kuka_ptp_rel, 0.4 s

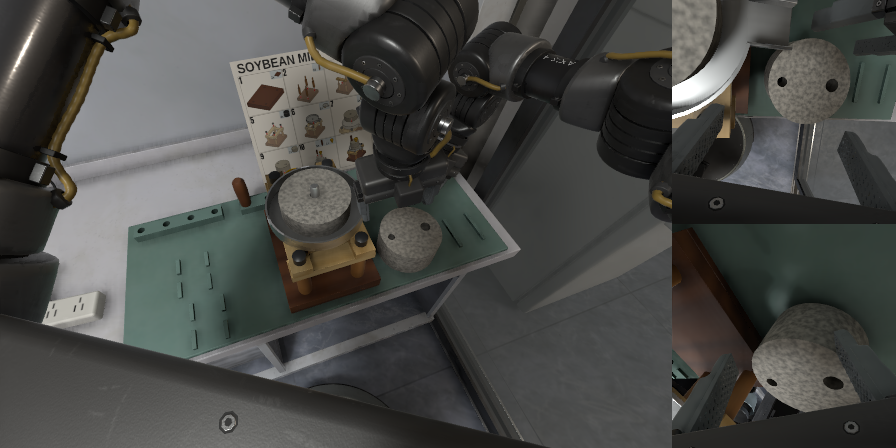R joints 93 4 -110 55 -72 41 123, 571 -48 884, -33 32 -89, 28 -87 -42, 80. L joints 119 0 -107 114 -64 6 49, 447 -16 992, 21 -9 -97, 40 -90 17, 95. Torso joints 697. Base. Head 12 55. Camera 122 15 1382, 56 12 -82, 21 -98 0

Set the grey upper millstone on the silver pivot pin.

R: PTP_REL {A1 -0.57, A2 -0.10, A3 0.00, A4 -0.65, A5 0.33, A6 0.31, A7 0.13}
L: PTP_REL {A1 -8.35, A2 -9.70, A3 -6.24, A4 -5.84, A5 3.20, A6 -11.53, A7 -2.99}
